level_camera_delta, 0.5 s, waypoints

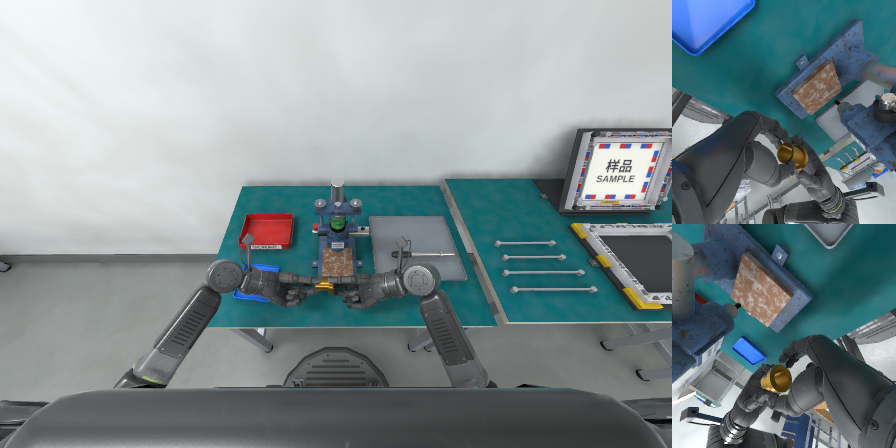R -6 565 234, -100 -1 2, 0 100 9, 50, tips 15 15 124, 23 79 125, 6 79 126, -10 40 66, -21 39 59. L -51 563 236, 100 0 0, 0 -100 -9, 23, tips 14 -28 124, 23 -66 125, 5 -66 125, -10 -43 56, -22 -42 51. Base. Head 0 52. Camera 1443, 0 79 61, 100 0 0

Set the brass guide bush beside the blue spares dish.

R501500500500500500489t500507500i500495500m500494500r500500500l500500500 L500500500500500500485t502474491i498515495m500513495r500501500l500500500 B500500500
